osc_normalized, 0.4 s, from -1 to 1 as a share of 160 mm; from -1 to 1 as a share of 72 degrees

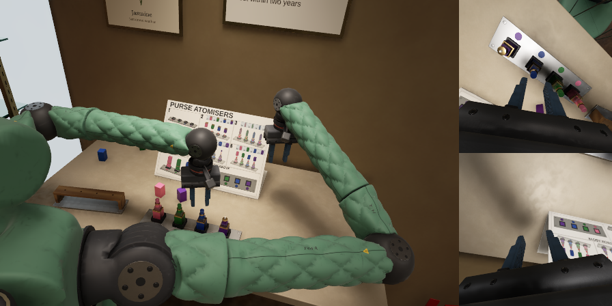R 528 -665 1032, 0 0 -100, 0 100 0, 40. L 403 -389 970, 0 0 -100, 1 100 0, 32. Base. Camera -342 -317 1638, 82 -17 -54, -16 -99 6

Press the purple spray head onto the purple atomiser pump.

[0.005, 0.005, 0.001, 0.000, 0.000, 0.000, 0.27, 0.484, 0.274, 0.040, 0.000, 0.000, 0.000, 0.42, 0.000, 0.000, 0.000]
